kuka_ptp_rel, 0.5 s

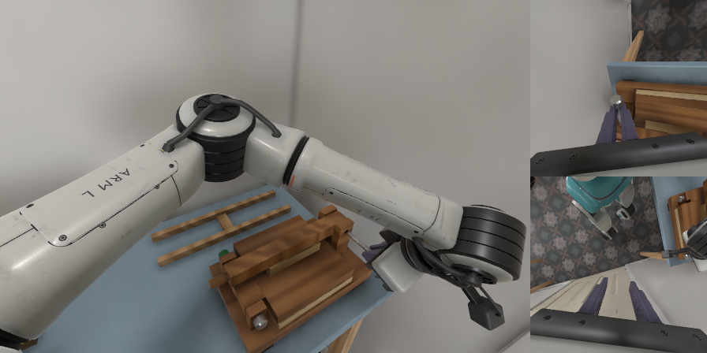R joints 138 60 -102 116 -55 106 -65, 330 -266 327, 0 0 -100, 83 56 0, 50. L joints 98 -1 -104 87 -113 92 -26, 530 -3 124, 51 27 -81, -80 49 -34, 9. Torso joints 361. Base. Camera 148 41 529, 73 38 -56, 47 -89 0

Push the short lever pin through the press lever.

L: PTP_REL {A1 -0.02, A2 1.17, A3 -0.33, A4 0.52, A5 -0.31, A6 -0.55, A7 -0.42}
L: GRIP(0.0)
